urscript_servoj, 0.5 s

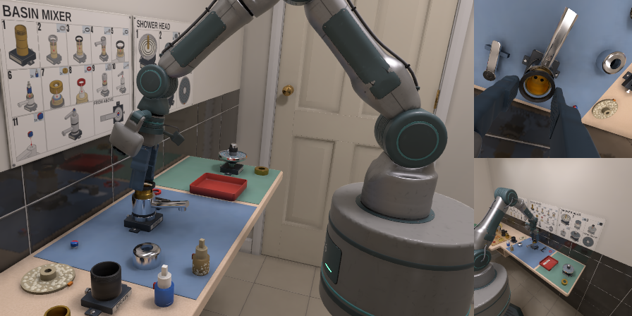R joints 4 36 98 10 36 -7, 640 -22 118, 17 9 -98, 9 99 11, 55. Torso joints 169. Base. Camera 396 845 472, 1 -95 -30, -100 -3 7
servoj([0.0775, 0.6285, 1.7187, 0.1751, 0.6327, -0.1139])
rq_move(98)
set_torso([0.169])
set_base([0.000, 0.000, 0.0000])

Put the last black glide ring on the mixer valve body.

servoj([0.0789, 0.6483, 1.7234, 0.1815, 0.6081, -0.1232])
rq_move(111)
